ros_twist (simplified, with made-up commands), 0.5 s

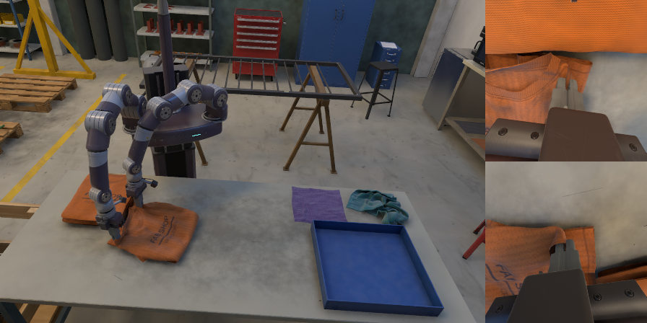R 424 -359 876, 10 8 -99, -58 -80 -12, 2. L 250 -244 872, 0 0 -100, -80 59 0, 4. Base. Camera 1458 -247 1952, -75 32 -58, 36 93 5

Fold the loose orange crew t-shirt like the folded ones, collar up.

right_twist: {linear: {x: 0.063, y: 0.091, z: 0.121}, angular: {x: 0.07, y: -0.08, z: 0.00}}
right_gripper: {position: 0.005}
left_twist: {linear: {x: 0.067, y: 0.088, z: 0.115}, angular: {x: 0.00, y: 0.00, z: 0.00}}
left_gripper: {position: 0.006}
cmd_vel: {linear: {x: 0.000, y: 0.000}, angular: {z: 0.000}}
